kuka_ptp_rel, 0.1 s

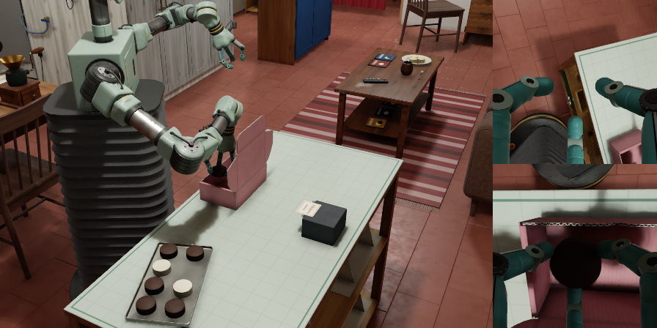R joints 59 34 -69 109 124 -131 89, 406 -150 104, -18 0 -98, 86 49 -16, 51, tips 0 -33 146, 30 16 146, -29 16 146. L joints 93 67 -75 128 -146 119 4, 472 348 333, 45 13 -88, 88 -25 41, 50, tips 0 33 147, 29 -17 147, -29 -16 147. Torso joints 413. Base. Camera 476 -1827 1097, 1 86 -50, 100 -2 -1

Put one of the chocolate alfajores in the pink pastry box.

R: PTP_REL {A1 -1.81, A2 -0.22, A3 0.60, A4 -0.72, A5 -2.00, A6 0.31, A7 -1.30}
R: GRIP(36.4)
L: GRIP(50.2)
